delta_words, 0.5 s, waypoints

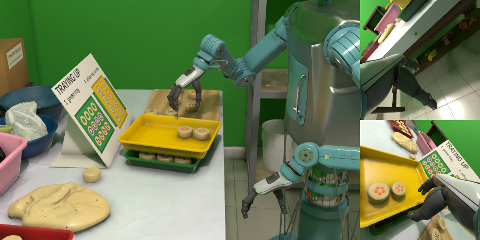R 17 539 1404, -1 100 0, -93 -1 -37, 64, tips 15 7 124, 21 86 126, 4 86 126. L 243 754 1079, 0 100 0, 100 0 4, 96, tips 15 12 123, 21 -106 124, 4 -106 125. Base. Camera 1449, 0 39 92, 100 1 0

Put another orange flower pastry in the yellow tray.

R right 18 up 1 away 201 cw 20 tipright 1 open 1t500500500i500501500m500500500 L right 0 B500500500
